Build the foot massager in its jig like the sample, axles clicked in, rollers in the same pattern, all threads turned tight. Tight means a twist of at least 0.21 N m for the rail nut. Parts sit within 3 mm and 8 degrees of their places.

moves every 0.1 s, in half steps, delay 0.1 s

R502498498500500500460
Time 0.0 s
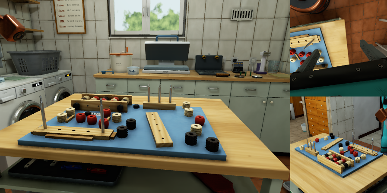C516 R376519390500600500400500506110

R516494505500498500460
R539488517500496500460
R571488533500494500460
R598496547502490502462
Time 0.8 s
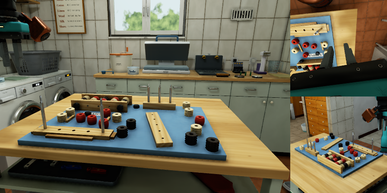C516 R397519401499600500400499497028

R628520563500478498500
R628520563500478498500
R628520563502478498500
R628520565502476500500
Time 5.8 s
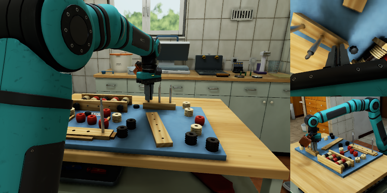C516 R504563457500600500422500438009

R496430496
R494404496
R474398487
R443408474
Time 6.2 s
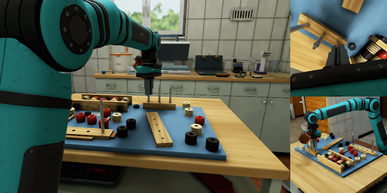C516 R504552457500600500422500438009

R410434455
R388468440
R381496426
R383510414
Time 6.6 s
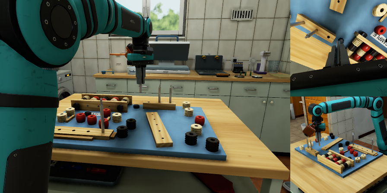C516 R493543451500600500422500438009

R387514406500500500500
R394514398
R396514396
R398516394
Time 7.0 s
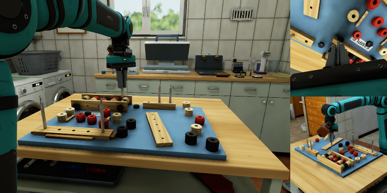C516 R474545437501600500422500438009

R398514394
R400514394
R400514394
R400514394
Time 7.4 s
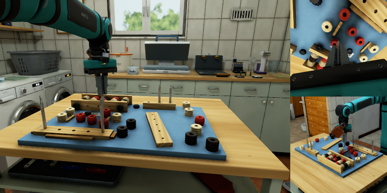C516 R457548419501600500422501438009

R400516394
R400516394
R405518401
R419520413
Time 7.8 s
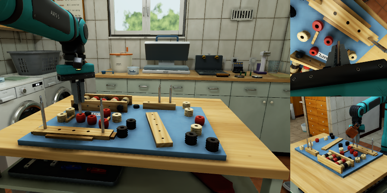C516 R441551402501600500422501438009

R442522438
R467526465
R487522486
hold
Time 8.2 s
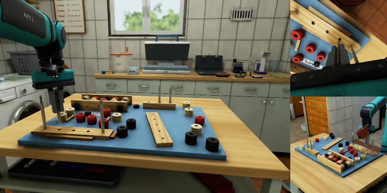C516 R430555391501600500422501438009

hold
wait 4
R502498498
hold
hold
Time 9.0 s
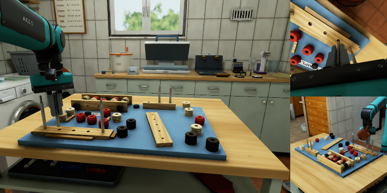C516 R429557390500600500422500438009

hold
R502502498
R502506500
R502512500
R500514500
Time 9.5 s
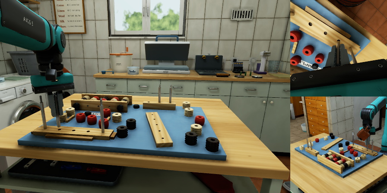C516 R429557390500600500422500438009

R500514498
R500512498
R500508498
hold
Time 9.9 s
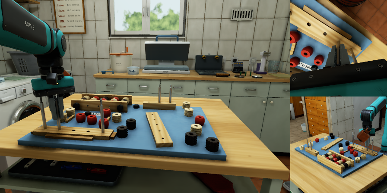C516 R429560391500600500422500438009

hold
hold
R500504498
R500510498
R500514498
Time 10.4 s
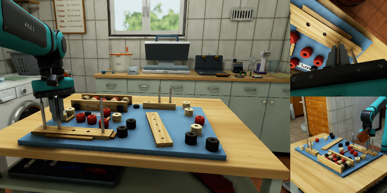C516 R429561391500600500422500438009

R500514498
R500512498
R500516498
hold
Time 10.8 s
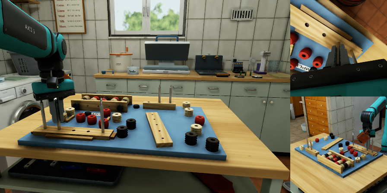C516 R429562390500600500422500438009

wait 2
R502506498
R502498498
R502494498
R500490498
hold
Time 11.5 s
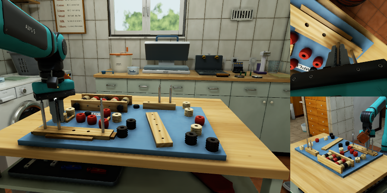C516 R430562391500600500422500438009

R500490498
hold
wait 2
R500500498
R500502498
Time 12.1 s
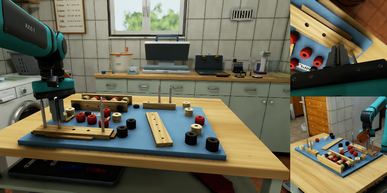C516 R430561391500600500422500438009

hold
R500500498
hold
hold
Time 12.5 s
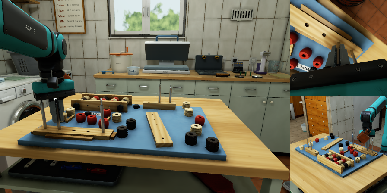C516 R429562391500600500422500438009

R500498498500500500519
hold
hold
hold
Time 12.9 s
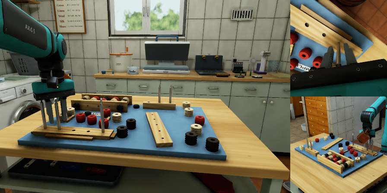C516 R429562391500600500422500438028

R502480498
R502452498
R500412498
R500380498
R502360498
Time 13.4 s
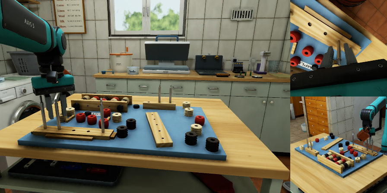C516 R430556391500600500422500438028

R506352500
R523364515
R553388538
R586426561
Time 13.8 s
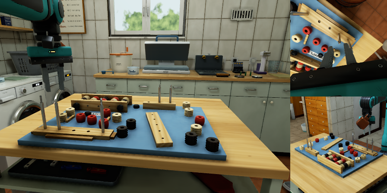C516 R430533391500600500422500438028

R607466578
R619494584
R623512586
R625516588
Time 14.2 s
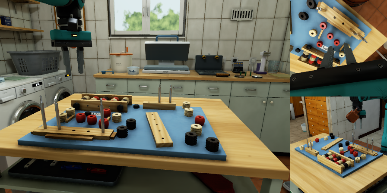C516 R445525402500600500422500438028

R625518588
R625518588
R623518588
R623520588
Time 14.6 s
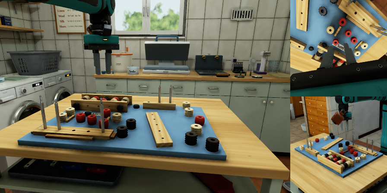C516 R465527417499600500422499438028

R623520588
R623520588
R623518586
R621518586
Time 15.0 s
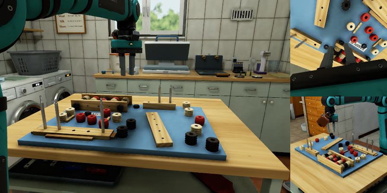C516 R485531432499600500422499438028

R621518586
R617522584
R611528580
R588534563
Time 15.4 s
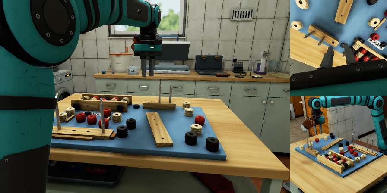C516 R505534447499600500422499438028

R555536540
R525530517
R506518504
hold
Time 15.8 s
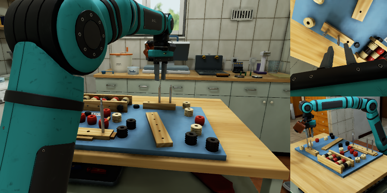C516 R517540455499600500422499438028

hold
hold
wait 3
R494496498
hold
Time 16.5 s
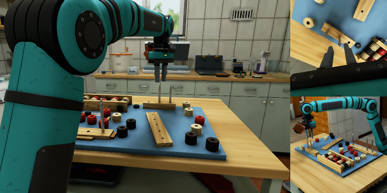C516 R517541455500600500422500438028

hold
hold
R498496498
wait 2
R498526498
R498554498
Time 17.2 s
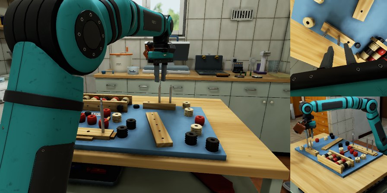C516 R517541455500600500422500438028

R498584498
R498592498
R496590496
R496578496
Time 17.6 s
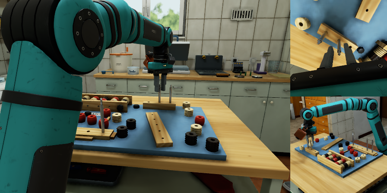C516 R517554455500600500422500438028

R496552496
hold
hold
hold
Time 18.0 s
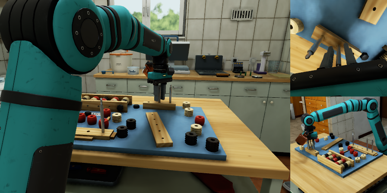C516 R517563455500600500422500438028

hold
R498498500500500500472
hold
hold
R498496498
